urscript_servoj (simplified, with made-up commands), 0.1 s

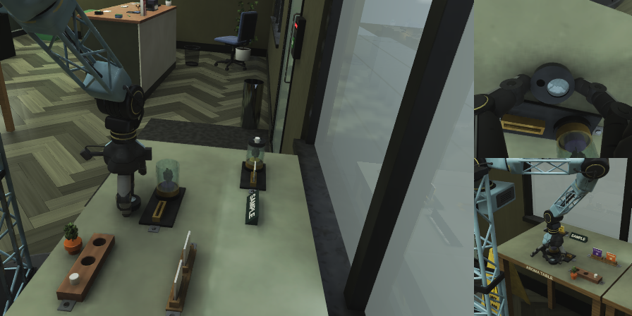R joints 70 85 35 124 -124 43 -24, 404 -198 885, 0 2 -100, 0 100 2, 58, tips 0 -42 176, 30 124 157, 0 39 178, -30 124 158. Torso joints 866. Camera 521 -1028 1446, 18 87 -46, 98 -16 8
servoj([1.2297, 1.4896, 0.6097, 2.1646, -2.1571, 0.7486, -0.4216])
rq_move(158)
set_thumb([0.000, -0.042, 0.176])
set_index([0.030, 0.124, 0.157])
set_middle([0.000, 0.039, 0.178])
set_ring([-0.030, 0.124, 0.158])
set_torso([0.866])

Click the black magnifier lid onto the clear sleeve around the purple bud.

servoj([1.2299, 1.4839, 0.6114, 2.1692, -2.1538, 0.7484, -0.4213])
rq_move(188)
set_thumb([0.000, -0.012, 0.167])
set_index([0.030, 0.117, 0.163])
set_middle([0.000, -0.005, 0.161])
set_ring([-0.030, 0.116, 0.165])
